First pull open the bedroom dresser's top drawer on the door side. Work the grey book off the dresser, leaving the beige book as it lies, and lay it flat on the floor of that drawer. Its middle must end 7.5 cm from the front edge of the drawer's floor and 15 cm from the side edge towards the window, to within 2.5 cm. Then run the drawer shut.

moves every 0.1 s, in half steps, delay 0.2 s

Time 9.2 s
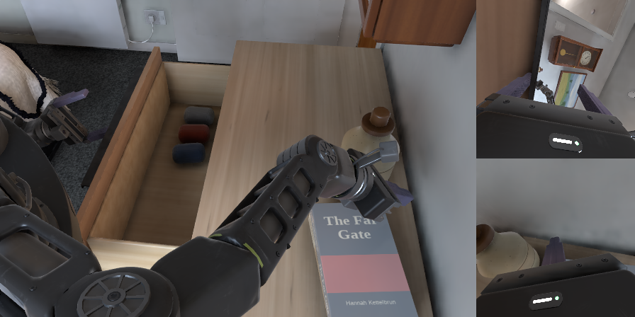C548 R574647365574562526533500406000e477581280 L411667447589456491457410504110e299630446

R504542498 L460490502502500524500
R498534500 L466470503503500530500
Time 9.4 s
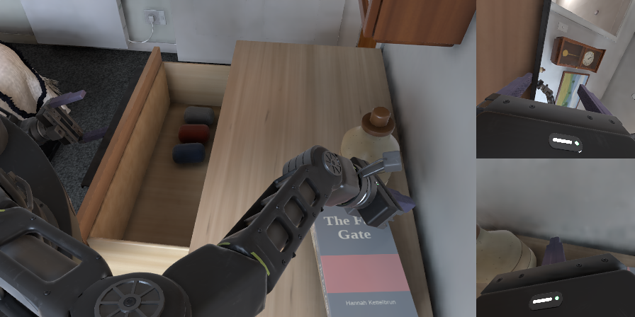C548 R576653365574562526533500406000e479587281 L406669448593463491464407504110e296625446

R490524501 L486452499505502533500e472376495
R484514502 L507440493503504528480
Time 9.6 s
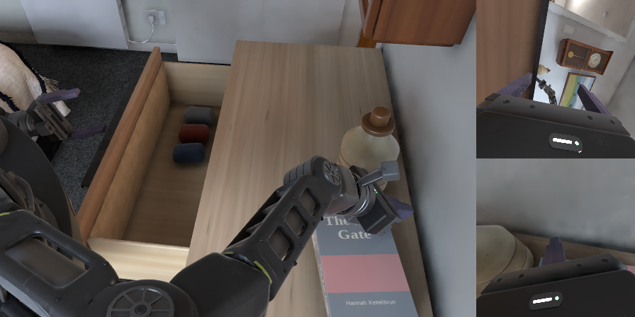C548 R576658365574562526533500406000e480590281 L402666448596475490475403502110e292612446

R475504506 L532446483504508522500
R467500511 L553458475504512516500
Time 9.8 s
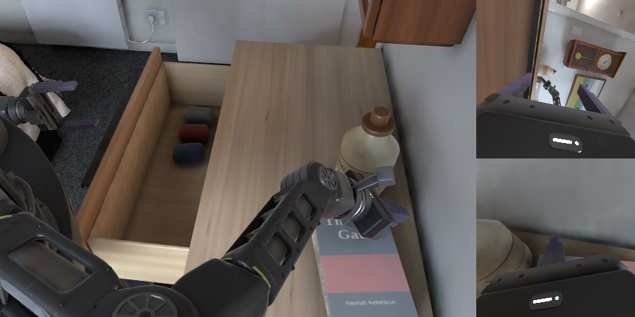C548 R574660365575561526533500406000e479592280 L403660447598486489486401501110e290599445

R460498516 L570474464503516510500
R458500518 L580486457503518506500e534518541
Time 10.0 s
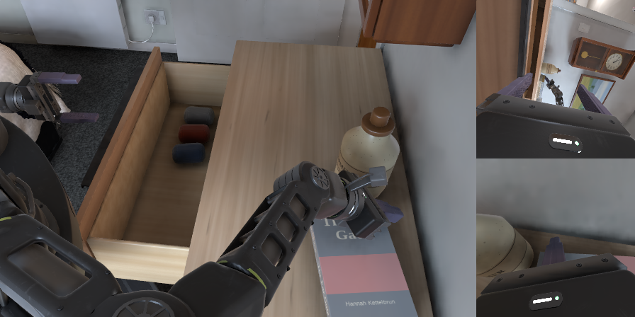C548 R571660366575561526533500406000e479592280 L409655445599494484493400500099e292591448

R456500520 L587492456504520504500e540532548
R456500520 L589494456504520504500e549536553
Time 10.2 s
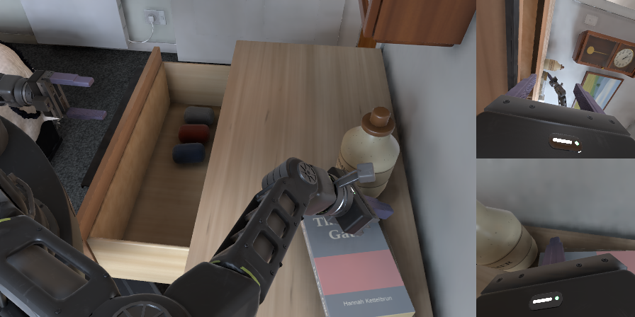C548 R566659368575561526533500406000e479593279 L418654440597496477496400499090e296593452

R458500520 L589494454504520504500e555538554
R458500520 L587494454504520504500
